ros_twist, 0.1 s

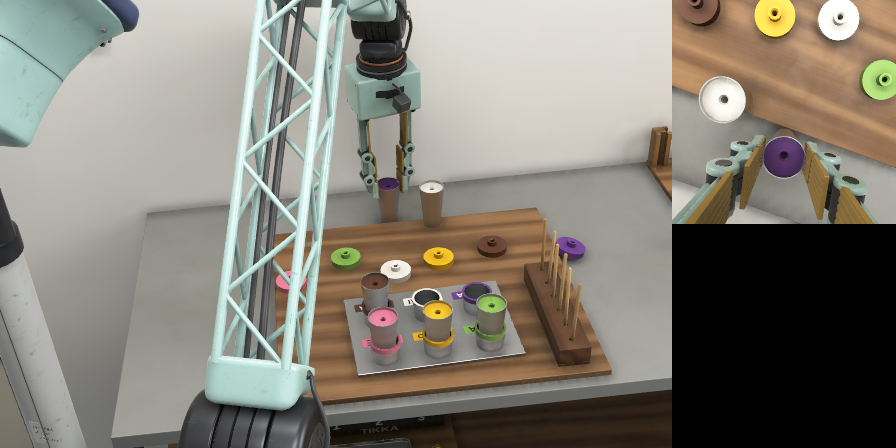R 857 46 94, 0 0 -100, -53 84 0, 45. Base. Camera -603 -329 1047, 78 26 -57, 27 -96 -7

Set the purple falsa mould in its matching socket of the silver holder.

twist: {linear: {x: -0.116, y: -0.088, z: 0.127}, angular: {x: 0.00, y: 0.00, z: -0.09}}
gripper: {position: 0.041}
cmd_vel: {linear: {x: 0.000, y: 0.000}, angular: {z: 0.00}}
